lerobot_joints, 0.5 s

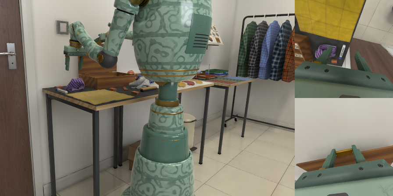R joints 60 11 -52 62 3 -49 -107, 753 -121 1118, 96 1 -27, 1 -100 0, 50. L joints 21 4 1 105 62 -145 59, 464 263 960, 20 0 -98, -1 100 0, 70. Torso joints 436. Base. Camera -699 949 1094, 65 -73 -22, -74 -67 4
{"right_j1.pos": 59.7, "right_j2.pos": 11.0, "right_j3.pos": -52.0, "right_j4.pos": 61.8, "right_j5.pos": 2.7, "right_j6.pos": -49.2, "right_j7.pos": -107.3, "right_grip.pos": 45, "left_j1.pos": 21.4, "left_j2.pos": 4.0, "left_j3.pos": 0.6, "left_j4.pos": 105.2, "left_j5.pos": 62.4, "left_j6.pos": -145.4, "left_j7.pos": 59.1, "left_grip.pos": 64, "t1.pos": 435.7, "forward.pos": 0.0, "left.pos": 0.0, "turn_left.pos": 0.0}

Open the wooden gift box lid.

{"right_j1.pos": 61.2, "right_j2.pos": 9.5, "right_j3.pos": -52.5, "right_j4.pos": 57.0, "right_j5.pos": 0.2, "right_j6.pos": -45.5, "right_j7.pos": -106.5, "right_grip.pos": 42, "left_j1.pos": 21.4, "left_j2.pos": 4.0, "left_j3.pos": 0.6, "left_j4.pos": 105.1, "left_j5.pos": 62.4, "left_j6.pos": -145.4, "left_j7.pos": 59.1, "left_grip.pos": 64, "t1.pos": 435.6, "forward.pos": 0.0, "left.pos": 0.0, "turn_left.pos": 0.0}
